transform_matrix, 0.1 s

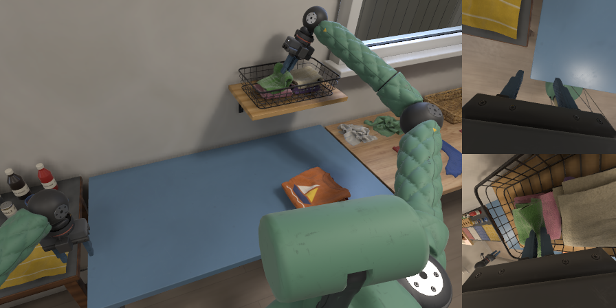R 882 -412 1205, 9 43 -90, -10 -89 -44, 8. L 550 447 943, 0 0 -100, -9 -100 0, 61. Base. Camera -73 221 1714, 71 -29 -64, -39 -92 -1
right matrix: 0.991 -0.104 0.087 0.882 -0.132 -0.892 0.433 -0.412 0.032 -0.440 -0.897 1.205; gripper: 0.008
left matrix: 0.996 -0.089 0.002 0.550 -0.089 -0.996 0.001 0.447 0.001 -0.001 -1.000 0.943; gripper: 0.061
base: 0.000 0.000 0.000

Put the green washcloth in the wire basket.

right matrix: 0.991 -0.104 0.086 0.882 -0.131 -0.891 0.435 -0.419 0.031 -0.442 -0.896 1.194; gripper: 0.004
left matrix: 0.996 -0.089 0.001 0.550 -0.089 -0.996 0.002 0.447 0.001 -0.002 -1.000 0.943
